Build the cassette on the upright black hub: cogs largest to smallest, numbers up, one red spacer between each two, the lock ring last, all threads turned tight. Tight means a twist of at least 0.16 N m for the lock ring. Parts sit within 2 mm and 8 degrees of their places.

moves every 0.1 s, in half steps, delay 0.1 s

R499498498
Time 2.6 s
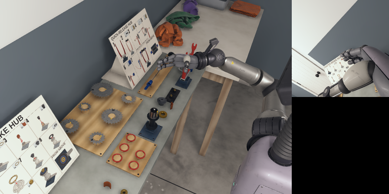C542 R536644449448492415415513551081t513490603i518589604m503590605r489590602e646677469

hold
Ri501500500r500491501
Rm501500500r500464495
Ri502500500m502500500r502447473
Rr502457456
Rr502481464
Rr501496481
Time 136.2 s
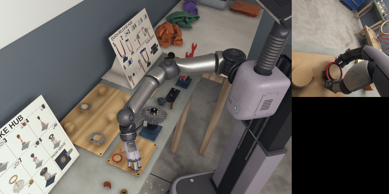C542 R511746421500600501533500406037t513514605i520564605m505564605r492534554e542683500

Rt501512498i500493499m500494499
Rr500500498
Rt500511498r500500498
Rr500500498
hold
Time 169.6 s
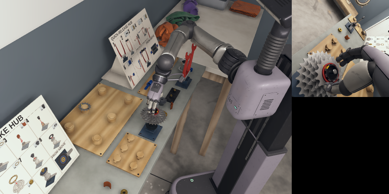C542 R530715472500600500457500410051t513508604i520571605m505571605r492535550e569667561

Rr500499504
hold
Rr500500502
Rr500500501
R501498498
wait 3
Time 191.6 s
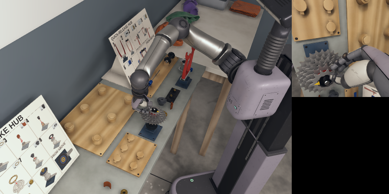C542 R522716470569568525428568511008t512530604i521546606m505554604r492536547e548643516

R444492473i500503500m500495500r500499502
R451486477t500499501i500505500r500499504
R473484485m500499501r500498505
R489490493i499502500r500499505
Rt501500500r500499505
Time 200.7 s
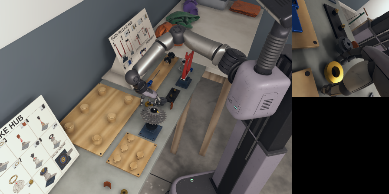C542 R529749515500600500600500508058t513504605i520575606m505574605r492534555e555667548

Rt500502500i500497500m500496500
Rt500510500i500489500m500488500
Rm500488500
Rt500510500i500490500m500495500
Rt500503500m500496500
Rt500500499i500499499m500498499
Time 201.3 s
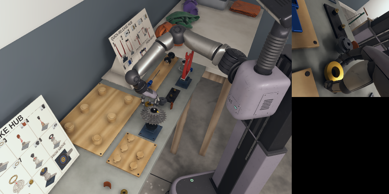C542 R529749515500600500600500508038t512513605i520563606m505564605r492534555e555667548

Rt501507499i500496499m500494499r500500499
Rt501515498i499494499m500493498r500500497
Rt501517497i499493499m500493498
Rt501518496i499491498m500490497
Rr500500498
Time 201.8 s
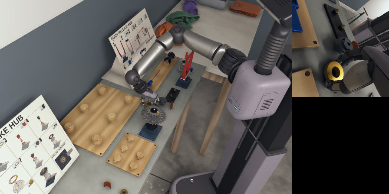C542 R529749515500600500600500508036t513514604i520562605m505562605r492534553e555667548

Rr500500498
Rr500500498
hold
R501496498r500500498
R501480498
R501458498
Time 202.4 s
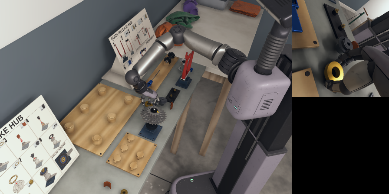C542 R529748515500600500600500508035t513514604i520561605m505562605r492534549e555667548

R502426499r500501498
R502402499
R502386499e526468524
R502380499e525470522
R501378498r500501500e522472516
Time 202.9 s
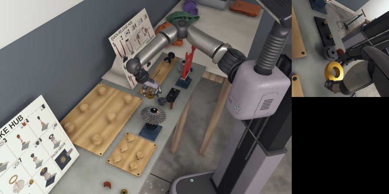C542 R529728515500600500600500508035t513514604i520561605m505562605r492535547e560661552

R501382498
R502402499
R502424499
R502456499
R501478498
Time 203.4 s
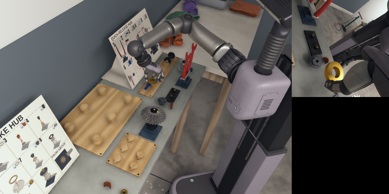C542 R529709515500600500600500508035t513514604i520561605m505561605r492536547e563655554

hold
hold
hold
B500501500
B497509499
B492523498
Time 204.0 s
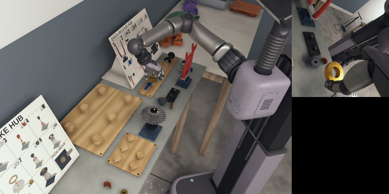C542 R529708515500600500600500508035t513514604i520561605m505561605r492536547e564655553

B487538498
B484548497
B482552497
B483549497
B487538497
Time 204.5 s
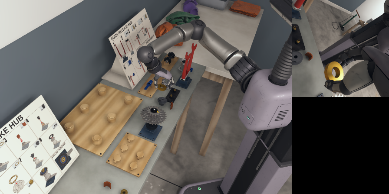C542 R543708496500600501600500507035t513514604i520561605m505561605r492536547e578655533

B493522498
hold
hold
hold
hold
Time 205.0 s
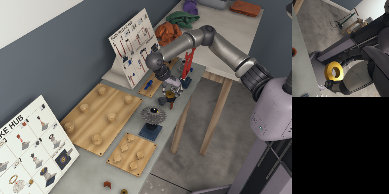C542 R547708490500600500600500507035t513514604i520561605m505561605r492536547e582655529

hold
hold
hold
hold
R490500486
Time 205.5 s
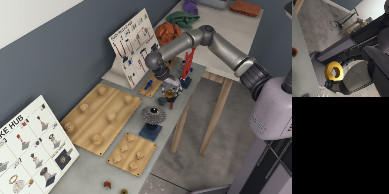C542 R547708490500600500600500507035t513514604i520561605m505561605r492536547e582655529

R475500472
R454500451500498500500
R439502437
R431504431
R434508432
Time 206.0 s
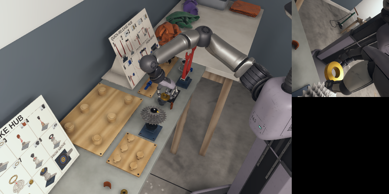C542 R539709482500600500600500507035t513514604i520561605m505561605r492536547e573653517

R448514447
R466520462
R481522479499498502500
R491520490
R496512495
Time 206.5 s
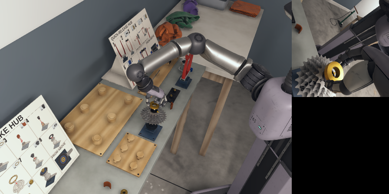C542 R529713473500600500600500508035t513514604i520561605m505561605r492536547e566654506

R501506498
hold
Rt501515498i499493499m500491498r500501499
Rt500512498i499494499m500492498
hold
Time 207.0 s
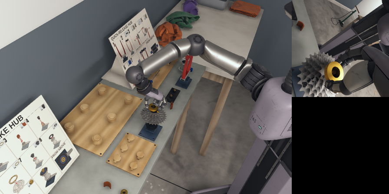C542 R529714473500600500600500508036t513513604i520562605m505561605r492536547e566655506

hold
Rt501513498
hold
R502496499
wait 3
R504500499
R505502496
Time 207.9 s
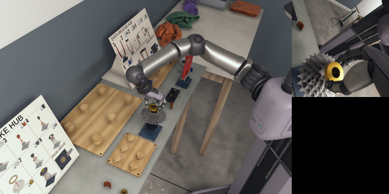C542 R529714473500600500600500508036t512513604i520562605m505562605r492537546e566655506

R509502495
R509502495
hold
hold
hold
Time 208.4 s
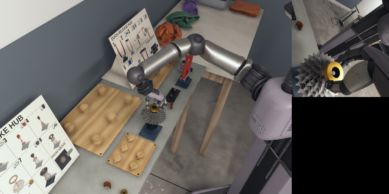C542 R530714473500600500600500508036t513513604i520561605m505561605r492537546e566655507

R503500497
R505500496
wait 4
R502500499
R502502499
R502504499
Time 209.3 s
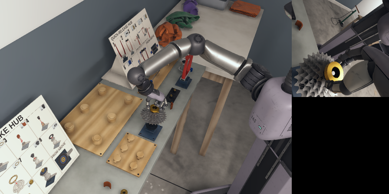C542 R530715472500600500600500508036t513513604i520561605m505561605r492537546e567655507

hold
R503502497
hold
hold
hold
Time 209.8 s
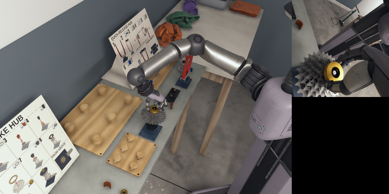C542 R530716472500600500600500508036t513513604i520561605m505561605r492537546e566655507

R502498499500522500500t501515498
R502498499500548500500
R502498499500586500500e520512546
R502498499500612500500
R502498499500630500500
R500498500500636500500t503516497i499494499m500491497
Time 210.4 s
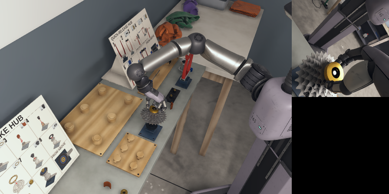C542 R530716472500600500591501459036t512513604i520561605m505561605r492537546e571657516

R501498502500638500500t504518497i499493499
R501498502500640500500t504519497i499492499m499489497
R502498501500640500500e587518589
R502500501498638501500t504517497i499491498
R502500501498632501500t504515497m500489496
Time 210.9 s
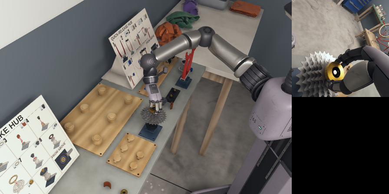C542 R530716472500600502512502401035t512515604i520562606m504562605r492537546e587659535

R502500501498626501500t503513498i499491499m501490497
R504500501501620502500t503512498
R504500499501618502500
R504500499501616502500e516506510
R504498499501618502500t502511498i499491498m500490497
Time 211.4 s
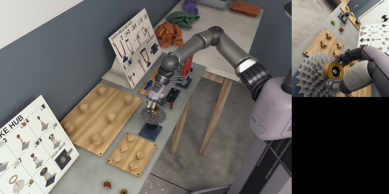C542 R530716472501600501428501430035t513515604i520563606m505563605r492537546e597662542

R504498499501620502500t502510498i499492498
R504500499502626501500m500491497
R504500499502632501500m500490497
R504498499502638501500t503514498i498490499m500489497e418426410
R506498498503638503500t502517497i498489498m500488496
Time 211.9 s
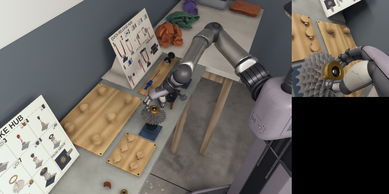C542 R530716473502600499401502515035t513514604i521562605m505562605r492537546e587650531

R505498496502638501500
R503498497504638501500e428472392
R503498497504640499500t501516497i499491498m500490497
R503498497504638499500
R505500496502638499500e462486409
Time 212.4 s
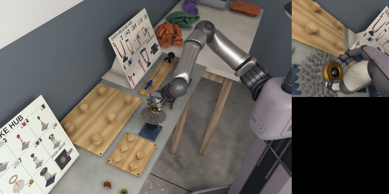C542 R530716473501600499462501593035t513514605i520562605m505561605r492537546e572644510

R503498497502630499500t502515497e477472409
R503498495502600501500e488470426
R501498496502562501500
hold
R501498498500510500500
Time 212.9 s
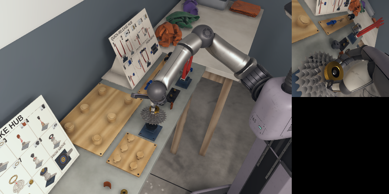C542 R530716473500600501536499593035t513514604i520562605m506561605r492537546e569640497

hold
hold
hold
R501498498500496500500t501508499i499496499m500495499e504490493
Rt499500500i500499500m500499500e505486488
R501498496500492500500t500499500i500502500m500501500
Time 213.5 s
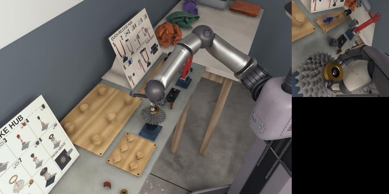C542 R530716473500600500538500593036t513513604i520562605m506562605r492537546e569639496

R501498498500488500500t500497500i500503500m500503500e507484489
R501498498500470500500t500496500i500504500m500503500
R501498498500450500500t500495500i500506500m500506500r500499502
R501498498499416502500t500498500r500499504e523476527
R502500499499388502500i499503500m500503500r500499504
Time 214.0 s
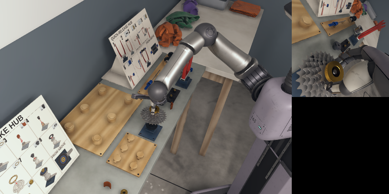C542 R530716472500600500518500598047t513508604i521568606m506568605r492536547e572634496

R502498499500370500500r500499505e538476564
R502498499500364500500r500499504
R501498498500364500500r500499504e551498593
R501498498500364500500e557520612
R501498498501362502500
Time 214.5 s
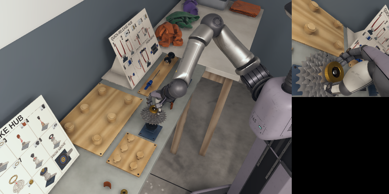C542 R530716472500600500430501571049t513508604i520570605m506569605r492534554e582632513

R501498498501364502500
R503498497501368502500e567556605
R503498497501374502500
R501500498500384500500
R499500498501396502500e532532536
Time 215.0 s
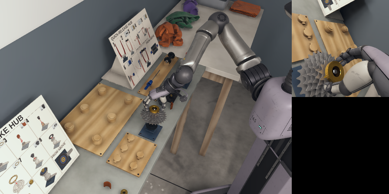C542 R530716472501600500402501481049t513508604i520570605m506569605r492534555e595642534

R497498497501406502500e517542530
R499496496501408502500e506572534
R499498498501406502500
R501500502501402502500
R500500500500392500500
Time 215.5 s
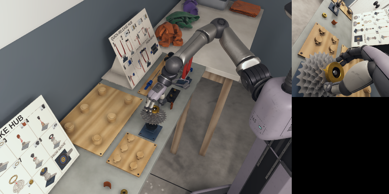C542 R530716472500600501438501422049t513508604i520570605m506569605r492534555e596654539

R501498498500380500500
R501496496498370501500
R500496494496364501500
R500498494496362501500
R502498493498360501500
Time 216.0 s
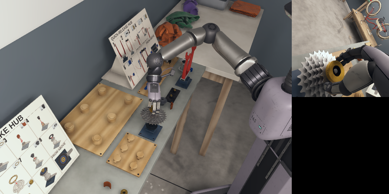C542 R530716473500600501523501403049t513508604i520570605m506569605r492534555e581654528

R503498495500360500500
R503498497500360500500
R504498499500362500500e447504414
R502498499500364500500
R502498499500394500500
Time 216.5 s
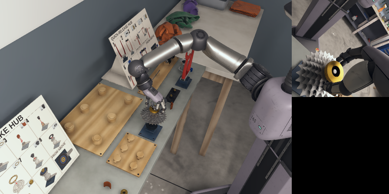C542 R530716472500600500595500470049t513508604i520570605m506569605r492534555e568654509

R502498499502436499500
R504498499500474500500
hold
R502498499
hold
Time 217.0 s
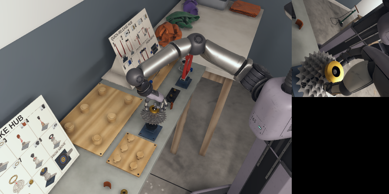C542 R530716472500600499600500508049t513508604i520570605m506569605r492534555e566653505

hold
Rt500502500i500499500m500498500
R502498499501504502500t500505500i500495500m500495500
R502498499501506502500t500505500m500495500
R502498499502512499500t500505500i500495500m500495500
R504498499502528499500t500504500i500495500m500495500
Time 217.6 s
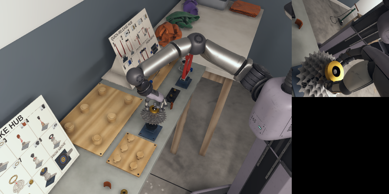C542 R530716472500600500600500505039t513513604i520565606m506565605r492534555e566653506

R502500499500550500500t500504500i500495500m499500500
R502500499501584502500i500498499m500498499
R502498499500612500500t501512498i499495499m500494498r500500498
R502498499500630500500t502519496i499491498m500490497e549506586
R502498499498636501500t503519495r500500498
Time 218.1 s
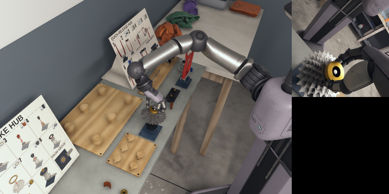C542 R530716472499600501584501446036t512515604i520563605m505564605r492534554e571653515

R502498499498638501500t503520495i499489498m499488497r500500498
R504498499498638501500r500500498
R504498499500638500500t503519496r500500498
R502498499500638500500r500500498e585512575
R501498498498630501500
